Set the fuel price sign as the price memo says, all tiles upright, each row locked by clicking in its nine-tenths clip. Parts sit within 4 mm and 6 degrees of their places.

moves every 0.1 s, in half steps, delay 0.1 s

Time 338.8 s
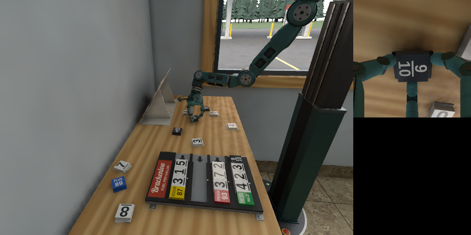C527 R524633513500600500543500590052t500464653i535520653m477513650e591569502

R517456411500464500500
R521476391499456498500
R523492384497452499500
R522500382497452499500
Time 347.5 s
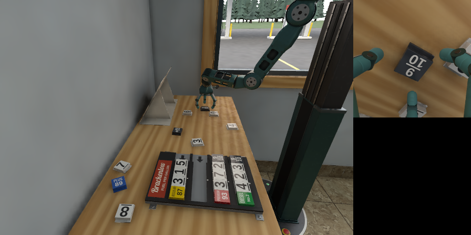C527 R546634555500600500493500400093t500444652i546527653m452528653e600573502

R500508500t500511500i490494500m510494500
Rt500512500i490494500m511494500
Rt500512500i489494500m511494500
Rt500512500
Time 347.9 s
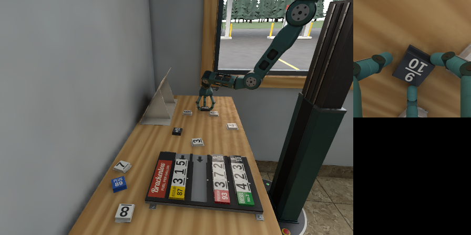C527 R546637555500600500493500400062t500461653i534519653m465520653e600573502

Rt500512500i499500499m501500499
Rt500501499i493496497m507496497
Rt500502498i488493496m512493496
Rt500506496i482489494m518489494
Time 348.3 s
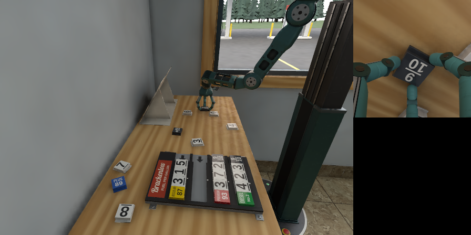C527 R546637555500600500493500400057t500470652i534519653m465520653e600573502

R502496499m519489494
R509474503
R522452510
R555448523500498500500
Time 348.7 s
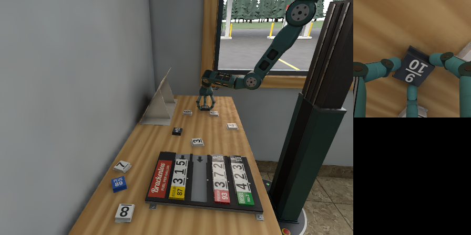C527 R546634556500600500493500400055t500472650i534519653m465520653e601574502

R588456536500496500500
R607476542500494500500
R608492544499494498500
R589500537499496498500
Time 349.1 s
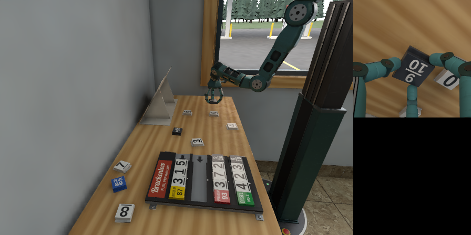C527 R567625564500600500496500400055t500472650i534519653m465520653e614578500

R563500527
R531500513502498499500
hold
hold
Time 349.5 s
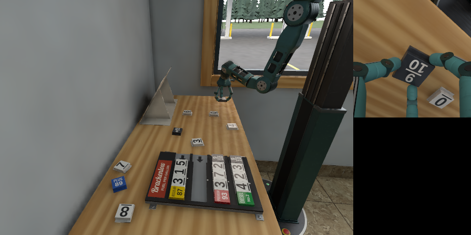C527 R578625569500600500498500400055t500472650i534519653m465520653e617578499

hold
R500500500 B500500501
B500500505
B500500512
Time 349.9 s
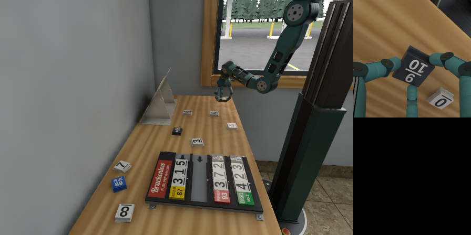C527 R578625569500600500498500400055t500472650i534519653m465520653e617578499

B500500519
B500500524
B500500529
R500500498 B500500535
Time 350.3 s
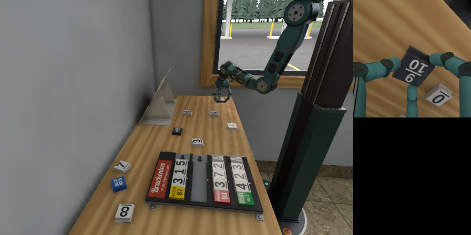C527 R572625564500600500505500400055t500472650i534519653m465520653e616578497

B500500541
B500500546
B500500551
B500500555
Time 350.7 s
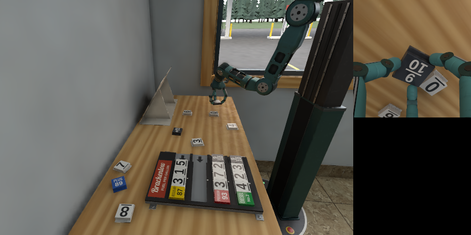C527 R562625553500600500518500402055t500472650i534519653m465520653e614578492

B500500560
B500500564
R498498498 B500500568
B500500571
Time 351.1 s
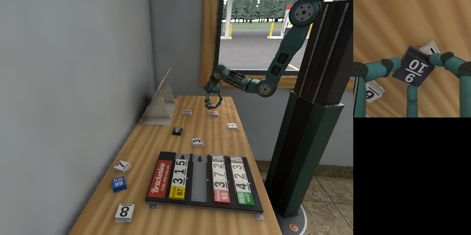C527 R550625535500600500536500407055t500472650i534519653m465520653e613578485

B500500574
B500500577
B500500579
B500500581
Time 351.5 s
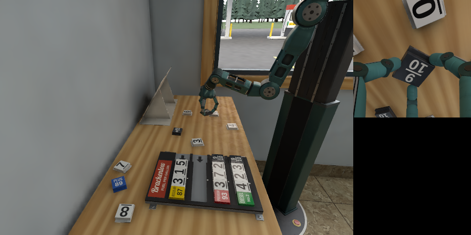C527 R540625511500600500556500417055t500472650i534519653m465520653e613578476

B500500583
B500500584
B500500585
B500500585
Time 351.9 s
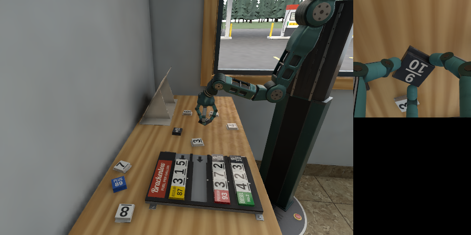C527 R536625482500600500575500434055t500472650i534519653m465520653e615578467

B500500585
B500500583
B500500582
B500500580
